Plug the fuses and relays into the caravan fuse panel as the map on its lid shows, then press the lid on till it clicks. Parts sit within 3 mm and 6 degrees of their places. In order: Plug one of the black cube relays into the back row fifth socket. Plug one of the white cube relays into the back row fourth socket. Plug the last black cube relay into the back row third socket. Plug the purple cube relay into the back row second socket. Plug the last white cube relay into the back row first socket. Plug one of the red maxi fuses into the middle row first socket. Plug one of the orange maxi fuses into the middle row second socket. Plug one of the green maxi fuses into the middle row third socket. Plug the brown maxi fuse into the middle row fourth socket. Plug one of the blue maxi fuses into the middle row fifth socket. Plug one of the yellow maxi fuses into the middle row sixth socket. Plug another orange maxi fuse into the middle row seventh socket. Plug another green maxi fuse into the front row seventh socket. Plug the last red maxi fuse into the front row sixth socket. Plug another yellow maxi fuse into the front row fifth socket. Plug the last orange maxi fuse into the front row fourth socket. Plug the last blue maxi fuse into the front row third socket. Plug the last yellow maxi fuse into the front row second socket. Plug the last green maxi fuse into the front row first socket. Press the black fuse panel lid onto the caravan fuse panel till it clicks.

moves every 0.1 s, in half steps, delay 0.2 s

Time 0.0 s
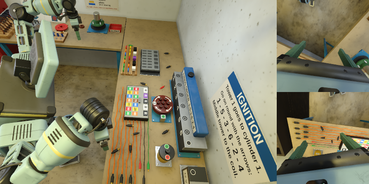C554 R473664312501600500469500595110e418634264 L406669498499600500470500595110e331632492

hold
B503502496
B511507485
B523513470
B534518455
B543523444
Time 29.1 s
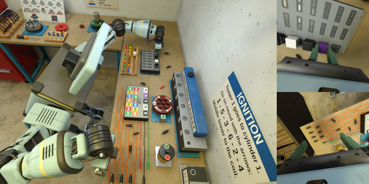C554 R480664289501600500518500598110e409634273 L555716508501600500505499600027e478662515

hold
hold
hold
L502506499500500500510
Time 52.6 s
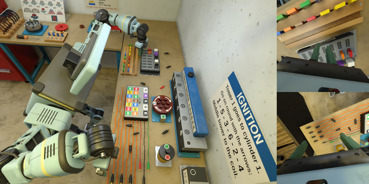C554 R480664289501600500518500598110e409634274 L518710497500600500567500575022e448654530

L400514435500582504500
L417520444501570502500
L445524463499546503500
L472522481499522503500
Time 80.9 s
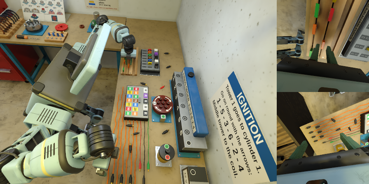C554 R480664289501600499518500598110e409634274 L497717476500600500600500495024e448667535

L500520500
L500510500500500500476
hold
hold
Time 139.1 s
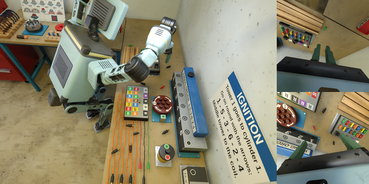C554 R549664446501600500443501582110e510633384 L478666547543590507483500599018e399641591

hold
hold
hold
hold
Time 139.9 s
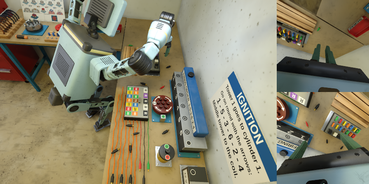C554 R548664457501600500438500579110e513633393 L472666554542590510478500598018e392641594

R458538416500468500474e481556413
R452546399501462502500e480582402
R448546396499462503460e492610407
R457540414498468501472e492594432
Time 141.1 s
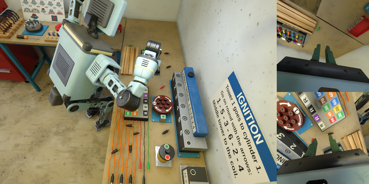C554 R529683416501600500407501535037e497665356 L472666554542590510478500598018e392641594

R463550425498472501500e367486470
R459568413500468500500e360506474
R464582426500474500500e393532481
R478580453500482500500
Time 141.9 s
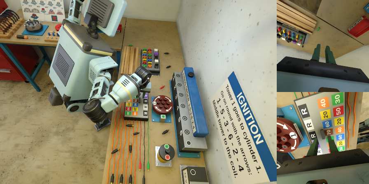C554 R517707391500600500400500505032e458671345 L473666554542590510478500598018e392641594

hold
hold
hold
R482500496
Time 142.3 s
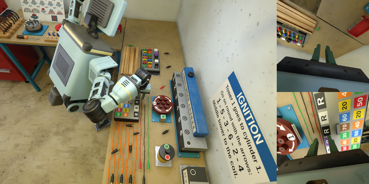C554 R517709391500600500400500505032e458671345 L472666554542590510478500597018e392641594

R463502494
R455502492500502500500
R458500493
R475500495
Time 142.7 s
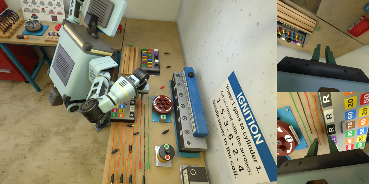C554 R513710391500600499400500505032e454671346 L473666554542590510478500598018e392641594

R493500499
hold
hold
hold
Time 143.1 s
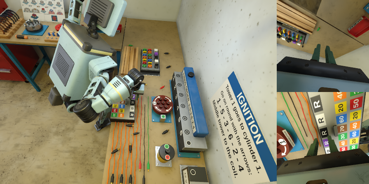C554 R508710390500600500400500505032e447672346 L472666554542590510478500598018e392641594

hold
R499500498
R501500497
hold
hold
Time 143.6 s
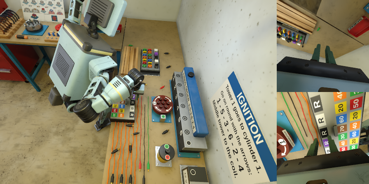C554 R508710389500600499400500505032e447672346 L472666554542590510478500598018e392641594

hold
B497502500
B488508500
B479516499
B474520499
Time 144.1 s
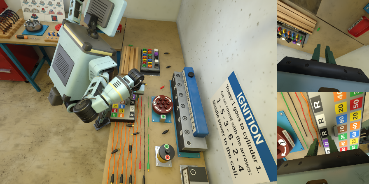C554 R507710389500600499400500505032e447672346 L472666554542590510478500598018e391641594

B477518500
B487510500
hold
hold
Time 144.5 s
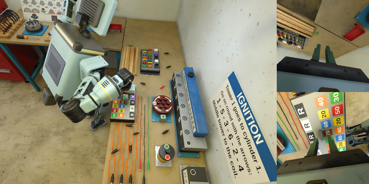C554 R493709389500600499400500506032e434672346 L458666554543590510478500598018e379641594

hold
hold
hold
R500500500
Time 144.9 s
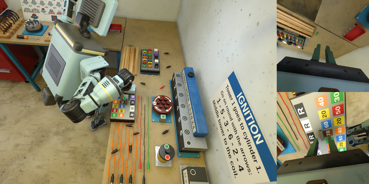C554 R494710389500600500400500506032e433672346 L459666554542590510478500598018e379641594

hold
hold
R503512496
R507526492500498500493
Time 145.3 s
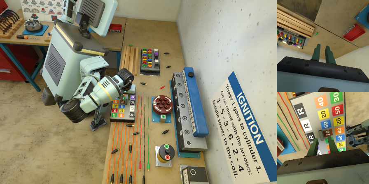C554 R494710389500600500400500506032e433672346 L459666554542590510478500598018e379641594

R508532494
R504530495500498500500
R502522499
R500510500500498500475
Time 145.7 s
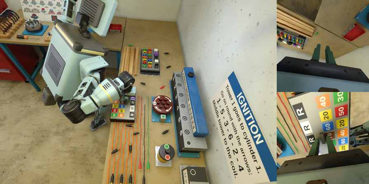C554 R495715388500600500400500505025e433674346 L459666554542590510478500598018e379641594

hold
hold
hold
hold
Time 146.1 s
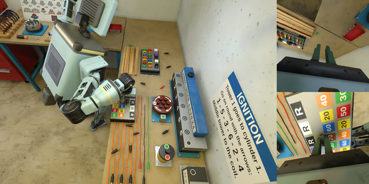C554 R495717388500600500400500503011e433675346 L459666554542590510478500598018e379641594

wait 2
R500488500
R501470502
R505444513e521484498
R514426531
R533432566
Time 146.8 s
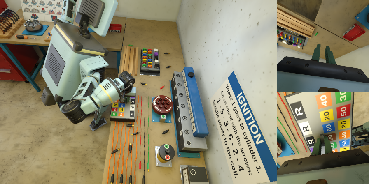C554 R495713388500600500400500504011e433674346 L459666554542590510478500598018e379641594

R547446599
R546462614
R536474612
R527482599503502501500
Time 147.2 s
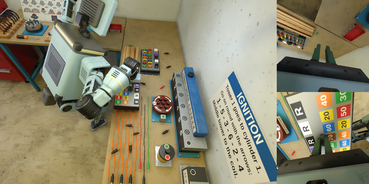C554 R503699404500600499400500504011e452664347 L459666554542590510478500598018e379641594

R519488580e603502534
R515492567502500499500e585506532
R514494561e566492535
R516496561e550472539
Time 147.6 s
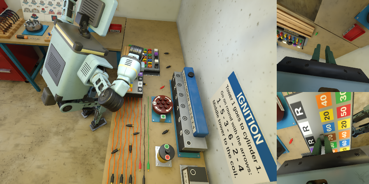C554 R508695424500600500400500504011e478660355 L459666554542590510478500598018e379641594

R524498564
R531498567
R533498568
R543500579502502499500
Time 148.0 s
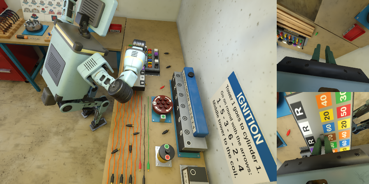C554 R512695438500600499400500504011e489654364 L459666554542590510478500598018e379641594

R559500596
R569502611
R573504618
R574504619e559486625
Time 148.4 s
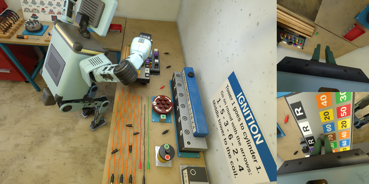C554 R522695456499600500400499505011e495639381 L459666554542590510478500598018e379641594

R574502619501500497500e570522617
R569502611e569542606
R561502595e557548592
R547500572e541542574
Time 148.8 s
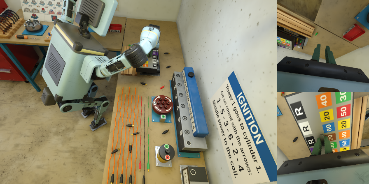C554 R537696482499600500400499505011e508635408 L459666554542590510478500598018e379641594

R530500548e526532550
R516498526e514520527
hold
hold
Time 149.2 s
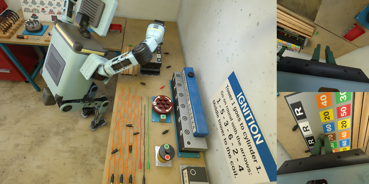C554 R546696496500600500400500505011e517645424 L459666554542590510478500598018e379641594

hold
R500506500
R501516502500498500500e511516499
R501526502e517526498
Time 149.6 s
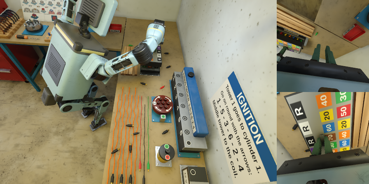C554 R546697497500600500400500505011e518646425 L459666554542590510478500598018e379641594

R500532500e514524497
R500530500
R497526499
R498520501
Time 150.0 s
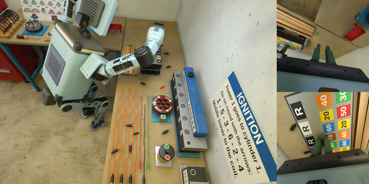C554 R546702497500600500400500504011e521650425 L459666554542590509478500598018e379641594

R500518500
R500518500
R500520500
R500518500
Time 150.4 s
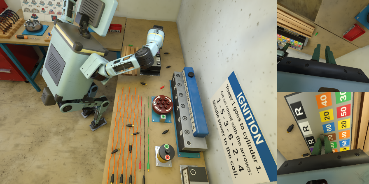C554 R546707497500600500400500504011e521652424 L459666554542590510478500598018e379641594

R500524500500500500500
R500532500
R502538499
R502540499
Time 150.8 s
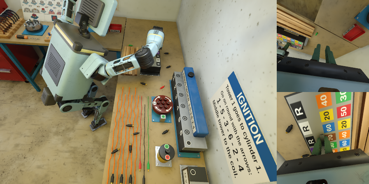C554 R546708497500600500400500504011e522652424 L459666554542590510478500598018e379641594

R502536499
R502516499
R500494500
R500490500
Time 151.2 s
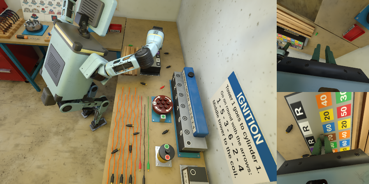C554 R546708497501600500400501504011e522652424 L458666554542590510478500598018e379641594

R500488500
hold
hold
R500492500
R500496500500500500519
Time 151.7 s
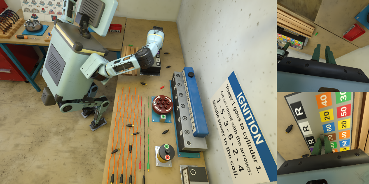C554 R546708497500600500400500504011e522652424 L459666554542590510478500598018e378641594

hold
hold
hold
R500498500
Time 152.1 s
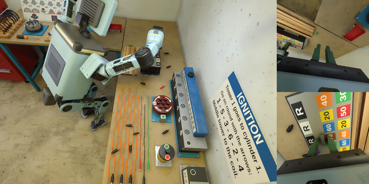C554 R546708497501600501400501504030e522652424 L459666554542590510478500598018e379641594

R500482500
R498458496
R486424487
R469402471
R446412445
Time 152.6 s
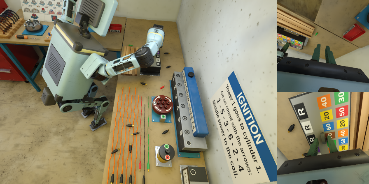C554 R546703497500600500400500504030e521650424 L459666554542590510478500598018e379641594

R431438428
R440462437499500503500
R461480460
R481494481
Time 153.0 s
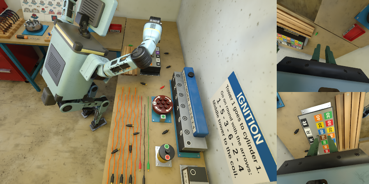C554 R536686486501600500400501504030e515643413 L459666554542590509478500598018e379641594

hold
R500500500
hold
hold
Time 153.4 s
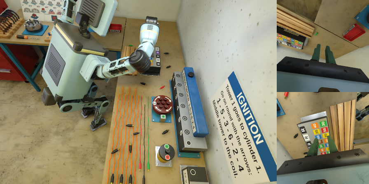C554 R530683481500600500400500504030e514643407 L459666554542590509478500598018e379641594

hold
hold
R501500502
hold
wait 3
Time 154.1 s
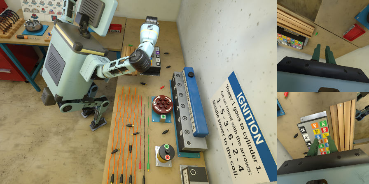C554 R530683481500600500400500504030e514643407 L459666554542590510478500598018e379641594

hold
hold
hold
hold
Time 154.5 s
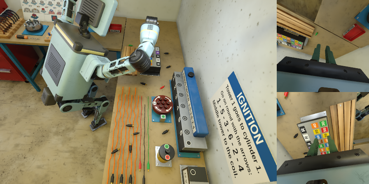C554 R530683481500600500400500504030e514643407 L459666554542590510478500598018e379641594

hold
hold
hold
hold
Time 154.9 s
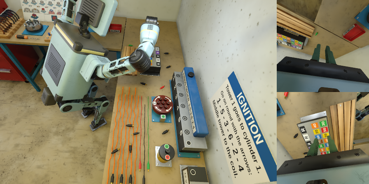C554 R530683481500600500400500504030e514643407 L459666554542590510478500598018e379641594

done
